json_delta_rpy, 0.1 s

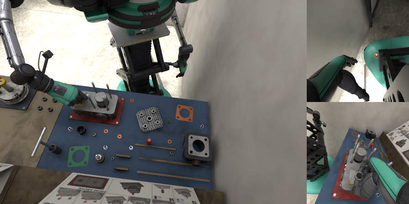R 224 -374 875, -22 20 -96, 71 70 -2, 13, tips 18 28 106, 17 66 108, 6 45 65, -10 42 57, -22 41 52. L 73 212 636, -59 -27 -76, -63 -43 65, 96, tips 15 12 123, 21 -106 124, 4 -106 125, -13 -107 122, -28 -104 102. Base. Camera 683 -263 1522, -42 24 -87, 40 91 6

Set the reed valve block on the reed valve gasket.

{"right": {"position": {"x": 0.6, "y": -0.2, "z": -1.0}, "rotation": {"roll": 0.4, "pitch": 0.9, "yaw": 0.0}, "grip": 0.00}}
